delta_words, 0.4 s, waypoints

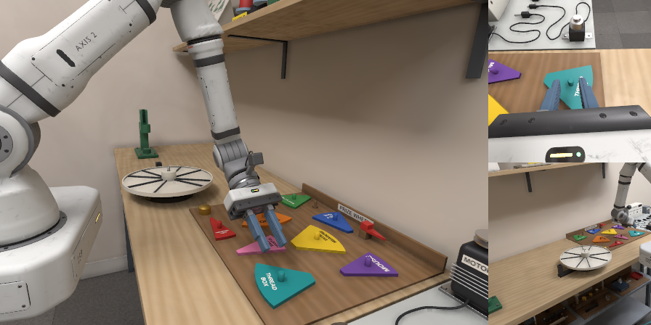R 66 297 509, 41 62 -67, -86 1 -52, 30. Camera 374, 1 26 97, 100 -3 0

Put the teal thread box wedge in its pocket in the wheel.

R right 16 down 43 near 28
